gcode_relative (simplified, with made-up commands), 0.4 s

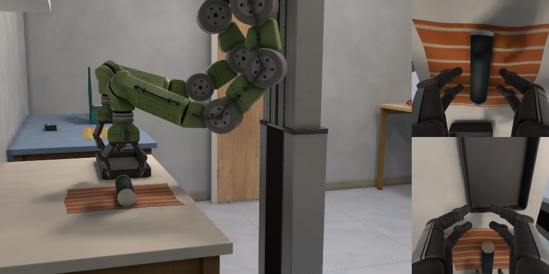R 431 -259 108, 0 0 -100, -100 2 0, 33, tips 18 -25 146, 18 25 147, -18 25 147, -18 -25 146. L 414 6 78, 1 0 -100, 100 -1 1, 66, tips 18 41 146, 18 -41 146, -18 -41 147, -18 41 146. Base. Camera 545 1453 407, -25 -96 -15, -97 25 0

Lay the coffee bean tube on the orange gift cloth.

T1 G91 G1 X0.0 Y0.0 Z0.0 A0.0 B0.0 C0.0 S33.0
T2 G91 G1 X-0.2 Y-1.2 Z-39.4 A0.2 B0.1 C-1.3 S65.5
